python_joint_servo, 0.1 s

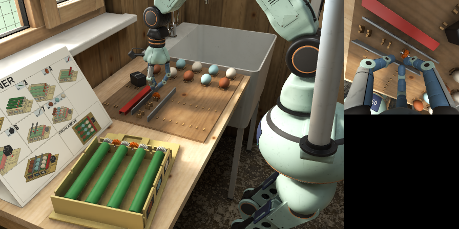R joints 4 30 104 7 39 81, 483 -12 83, 1 7 -100, -1 -100 -7, 18, tips 0 -25 147, 11 7 146, -11 7 146. Torso joints 291. Base. Camera -12 955 650, 34 -77 -55, -91 -41 0
arm.servo_j([0.062, 0.518, 1.816, 0.130, 0.689, 1.420])
arm.gripper.move(0.018)
arm.move_thumb(0.000, -0.025, 0.147)
arm.move_index(0.011, 0.007, 0.146)
arm.move_middle(-0.011, 0.007, 0.146)
torso.move(0.291)
base.move(0.000, 0.000, 0.000)

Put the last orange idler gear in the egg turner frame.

arm.servo_j([0.091, 0.554, 1.795, 0.150, 0.685, 1.381])
